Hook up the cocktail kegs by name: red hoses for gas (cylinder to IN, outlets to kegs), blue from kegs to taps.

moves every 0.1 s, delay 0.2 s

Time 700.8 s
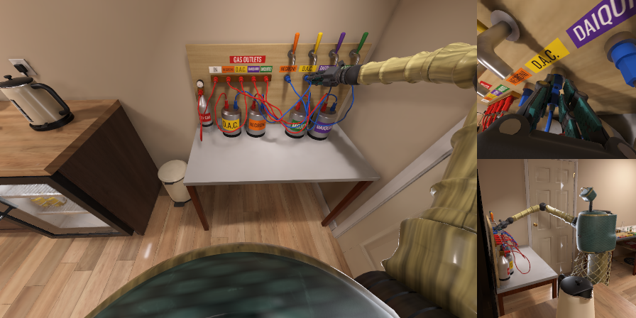C546 R604585489451536580558581500019e633524330

hold
R500500507
R501501511
R501502514501502500500
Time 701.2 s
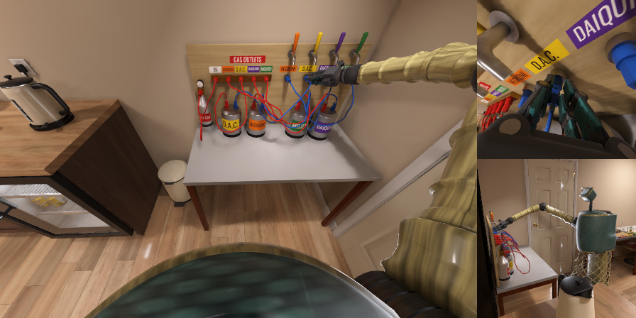C546 R604585490451536579558581500019e632524331

R501503516
R502503515502504499500
R501502512
R500501505501503499500
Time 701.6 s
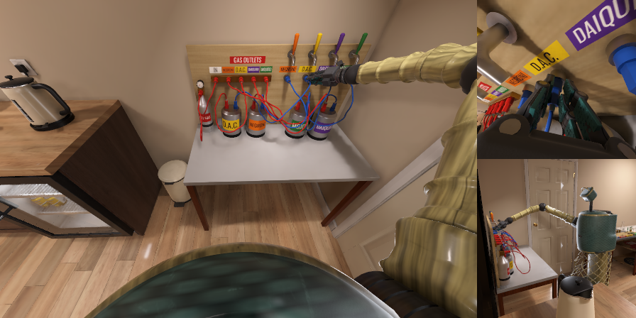C546 R604585492450536579558581500019e630525334

R499499500501502500500
R498499498
hold
hold
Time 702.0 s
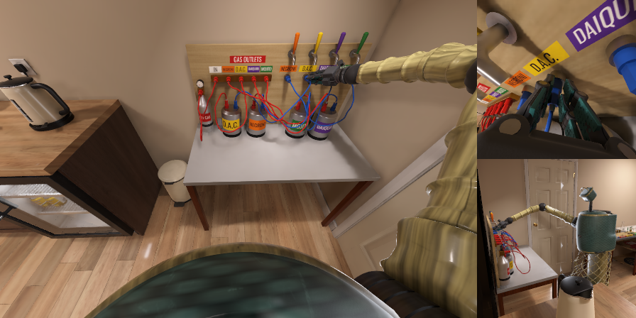C546 R604585491451535580558581500019e631524331

R498499499500500500515
R498499499
hold
hold
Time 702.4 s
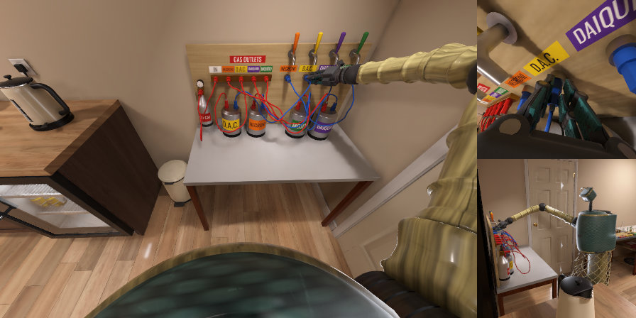C546 R604585491451535580558581500023e632524331

R500498498
R505495493
R509491485500500500503
R508487474
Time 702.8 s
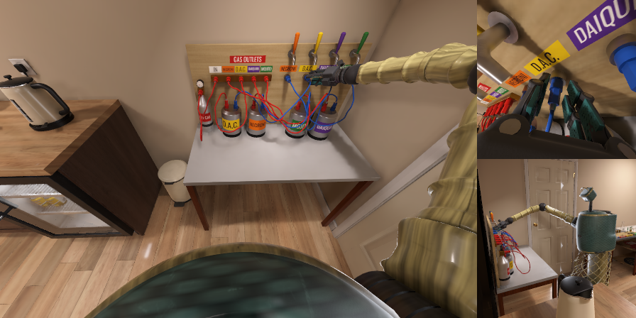C546 R604585490451535580558581500034e632524331

R503484466500500500508
R494484461
R484485459500499500507
R480486458e520486463
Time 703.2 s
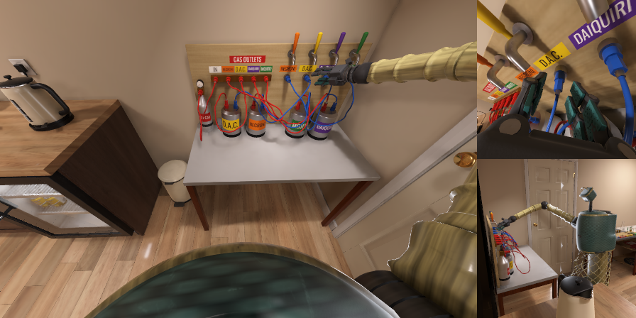C546 R606578476452534580558582500045e641517317

R479485457499499500508e518486463
R479485457e514485464
R479485458500500500505e511485465
R481487462e509487469
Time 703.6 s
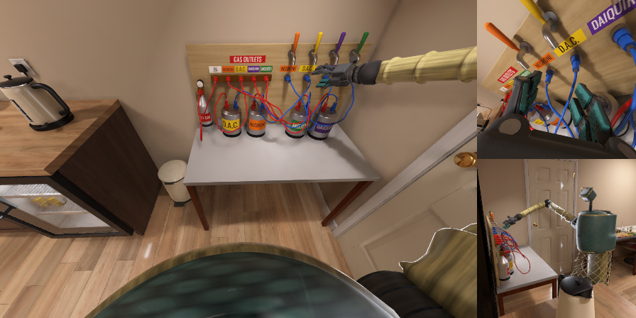C546 R598572457451534580558582500062e650511300

R485489468e507489474
R489492477e504491482
R492495484e501493488
R495497492e500495494
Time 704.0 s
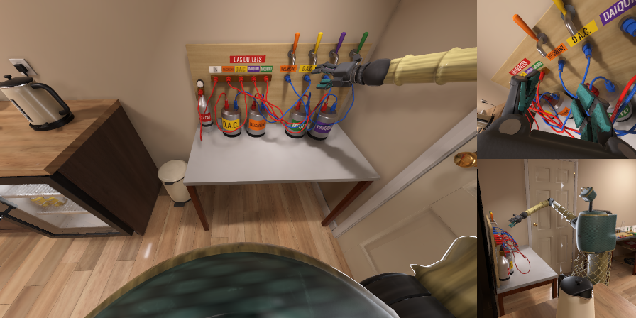C546 R592568444452534581558582500068e653508291

R498499497499499499503e499498499
Re499499501
R500500501500500500500
hold
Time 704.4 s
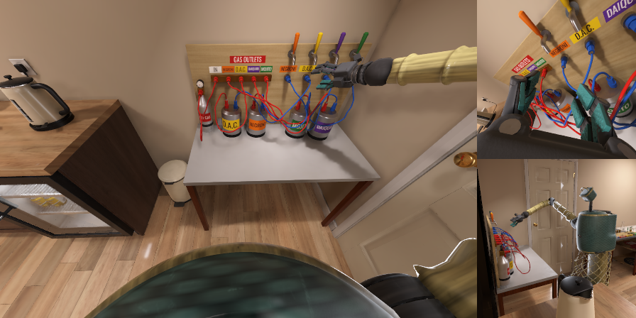C546 R591567441451535580558581500071e654507287

hold
hold
hold
hold
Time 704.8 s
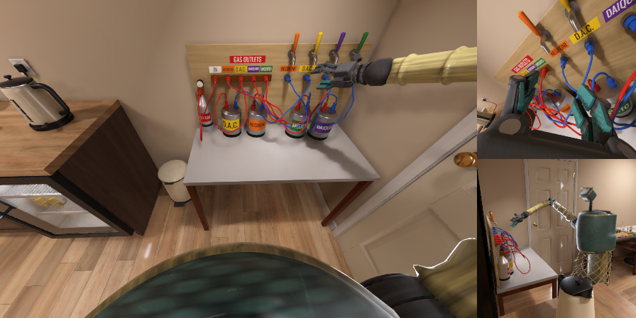C546 R591567441451535580558581500071e654507287

hold
hold
hold
hold
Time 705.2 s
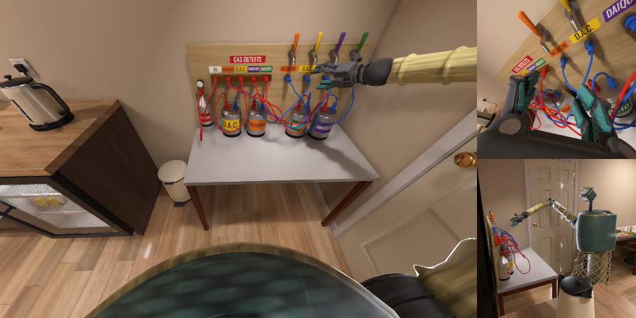C546 R591567441451535580558581500071e654507287

hold
hold
hold
hold
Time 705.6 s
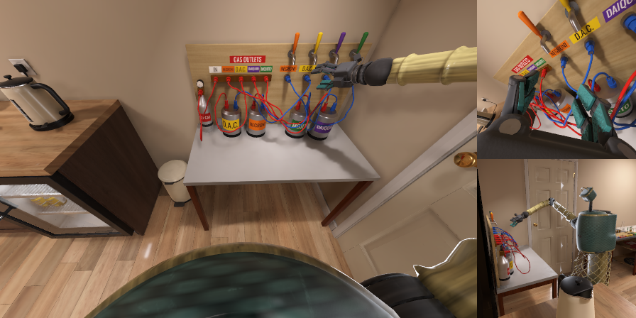C546 R591567441451535580558581500071e654507287

done
